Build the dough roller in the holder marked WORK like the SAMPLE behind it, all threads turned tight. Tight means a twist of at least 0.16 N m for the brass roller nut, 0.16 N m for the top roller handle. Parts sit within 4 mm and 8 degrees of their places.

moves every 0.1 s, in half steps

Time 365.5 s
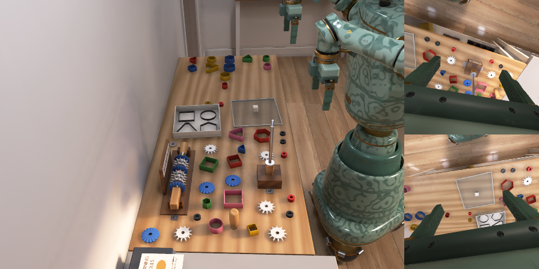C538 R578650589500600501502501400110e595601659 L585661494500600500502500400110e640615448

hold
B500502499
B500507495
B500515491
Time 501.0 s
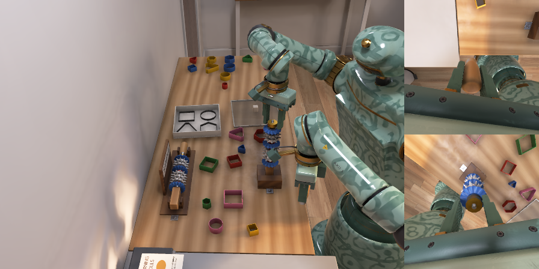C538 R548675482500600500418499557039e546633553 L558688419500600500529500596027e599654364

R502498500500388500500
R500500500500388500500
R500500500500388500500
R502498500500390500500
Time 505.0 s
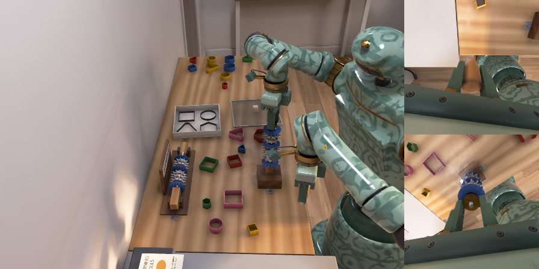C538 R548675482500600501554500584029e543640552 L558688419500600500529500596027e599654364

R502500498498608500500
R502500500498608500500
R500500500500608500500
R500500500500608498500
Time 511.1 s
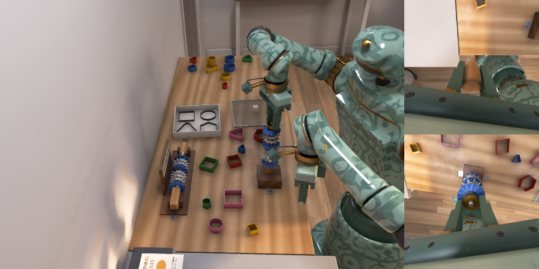C538 R548675482500600501478499598029e545635553 L558688419500600500529500596027e599654364

R502500500498612500504
R502500500498612500500
R502500498500612500500
R500500500500612500500
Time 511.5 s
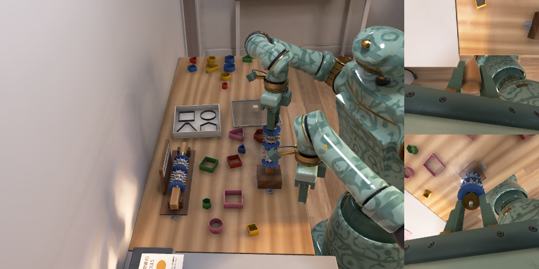C538 R548675482500600500557500582029e543639552 L558688419500600500529500596027e599654364

R500500500500612498500e491524494
R502500500498614498500
R502500500500614498500
R502500500500612498500
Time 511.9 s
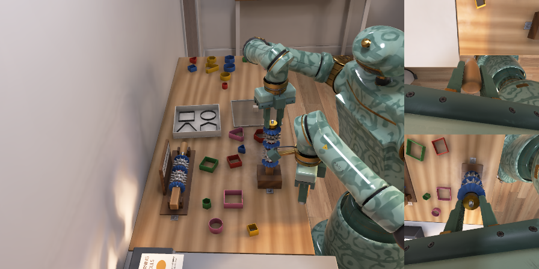C538 R548675482500600500599500513029e542644550 L558688419500600500529500596027e599654364

R502500500500604498500
R502500500500566500500
R502500500500518500510
R502498500500458500500
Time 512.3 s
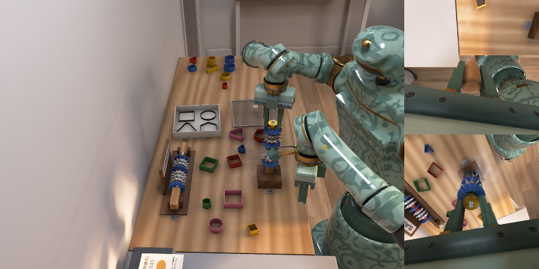C538 R548675482500600501594501465038e541646549 L558688419500600500529500596027e599654364

R502498500500412500500e503492507
R502498500500392500500
R502500500500386500500
R502498500500386500500
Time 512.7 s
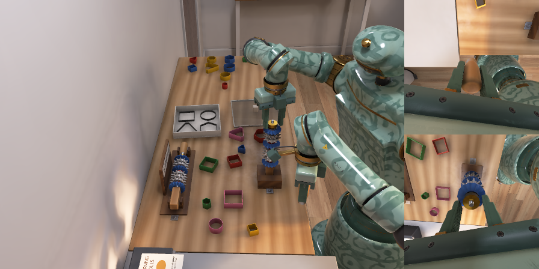C538 R548675482500600500593500536038e542643551 L558688419500600500529500596027e599654364

R502498500500388500500
R500498500500388502500
R500498500500388502500
R502498500500388502500
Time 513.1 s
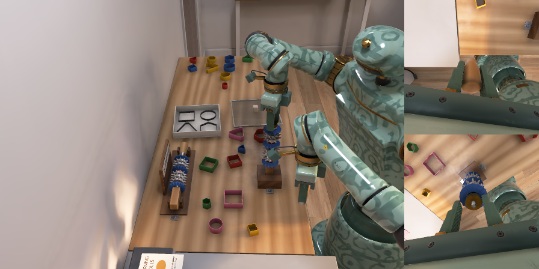C538 R548675482500600500536500593038e544638552 L558688419500600500529500596027e599654364

R502498500500388500500
R502500500500386500500
R502498500500388500500
R502498500500388502500
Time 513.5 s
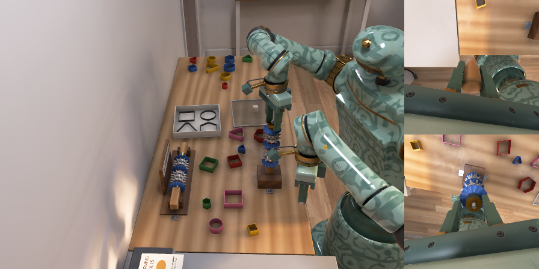C538 R548675482500600500456500590038e545635553 L558688419500600500529500596027e599654364

R500498500500388502500
R502500500500388500500
R500500500500386500500
R500498500500386502500
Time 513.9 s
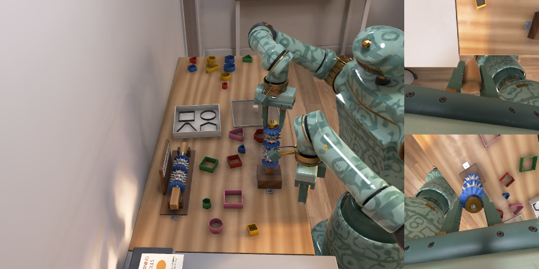C538 R548675482500600500404500528038e547632554 L558688419500600500529500596027e599654364

R502498500500388502500
R502498500500388500500
R502498500500388500500
R502500500500388500500
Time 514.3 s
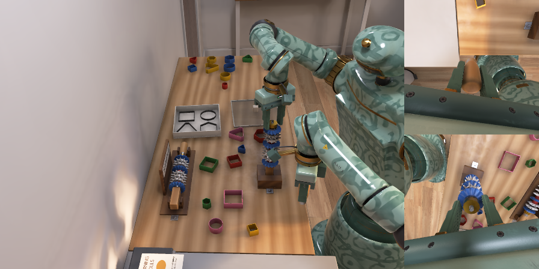C538 R548675482500600500415500448038e548630554 L558688419500600500529500596027e599654364

R502498502500386502500
R500498500500388502500
R500498500502388502500
R502500500502388500500
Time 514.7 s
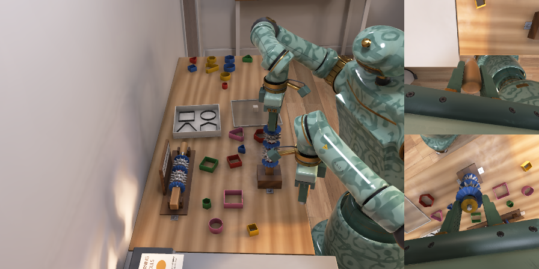C538 R548675482499600500481500402038e549628554 L558688419500600500529500596027e599654364

R502498500500386500500
R502498500500386500500
R500500500500394502500
R502500500500434500500
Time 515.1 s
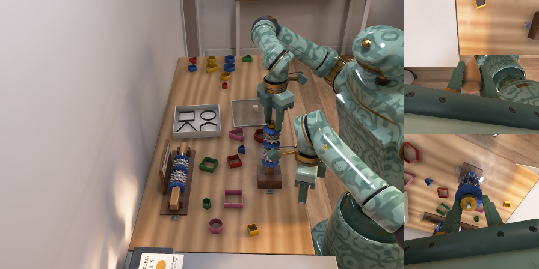C538 R548675482500600500559500419038e550627554 L558688419500600500529500596027e599654364

R502498500500476500500
hold
hold
R502500500500546500485
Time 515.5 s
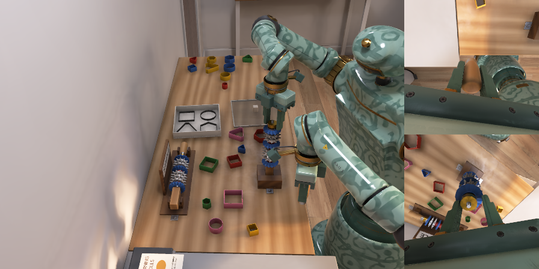C538 R548675482500600500567500426038e550626555 L558688419500600500529500596027e599654364

R502500500500592500500
R502500500500612498500
R502500500500614498500e493512496
R500500500498614500494
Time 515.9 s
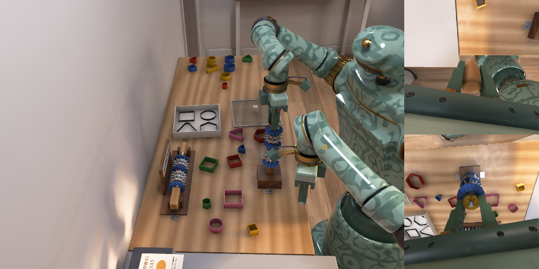C538 R548675482500600501499501400028e549628554 L558688419500600500529500596027e599654364

R500500500498612500500
R502500500498612498500
R502500500498614498500
R502500500498614500500
